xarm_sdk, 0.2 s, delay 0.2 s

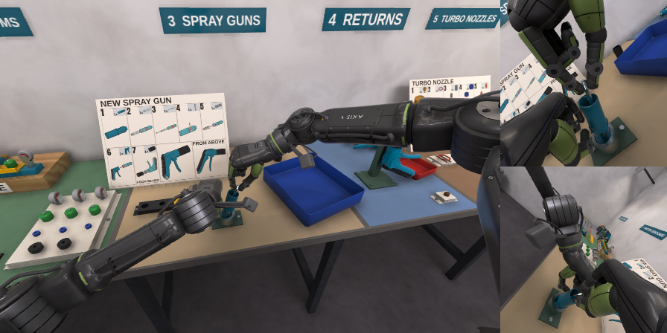R 536 -72 914, 9 29 -95, 4 96 29, 0, tips 16 38 124, 16 55 125, 7 45 63, -10 43 56, -22 41 51. L 560 -16 830, 31 -7 -95, -94 11 -32, 4, tips 17 -33 106, 18 -61 108, 7 -43 74, -10 -40 66, -21 -39 59. Base. Head -11 35. Camera 109 -18 1284, 80 -16 -58, -20 -98 0
right.set_servo_cartesian([536.2, -71.9, 914.1, 162.9, 4.6, 176.3])
right.set_gripper_position(0)
right.move_thumb(16.2, 37.9, 124.3)
right.move_index(16.2, 55.0, 125.3)
right.move_middle(6.8, 45.5, 62.7)
right.move_ring(-10.0, 43.2, 55.6)
right.move_little(-21.8, 41.3, 51.0)
left.set_servo_cartesian([560.2, -16.5, 829.6, -161.5, -1.9, -97.4])
left.set_gripper_position(38)
left.move_thumb(17.3, -32.9, 106.4)
left.move_index(18.1, -61.0, 108.1)
left.move_middle(6.6, -43.4, 73.8)
left.move_ring(-9.7, -40.4, 65.8)
left.move_little(-21.2, -38.9, 59.4)
base.move(0.0, 0.0, 0.0)
head.move(-11.4, 35.5)

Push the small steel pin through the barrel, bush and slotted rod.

right.set_servo_cartesian([536.9, -72.0, 913.6, 162.9, 4.5, 175.0])
right.set_gripper_position(3)
right.move_thumb(16.2, 45.9, 121.3)
right.move_index(17.6, 46.3, 122.2)
right.move_middle(6.7, 44.6, 63.1)
right.move_ring(-10.2, 43.5, 55.4)
right.move_little(-21.4, 41.3, 50.9)
left.set_servo_cartesian([560.5, -16.4, 829.4, -161.5, -1.9, -97.4])
left.set_gripper_position(39)
left.move_thumb(17.2, -33.1, 107.1)
left.move_index(18.1, -60.9, 108.0)
left.move_middle(6.5, -43.6, 74.2)
left.move_ring(-9.7, -40.5, 65.7)
left.move_little(-20.6, -39.1, 59.0)
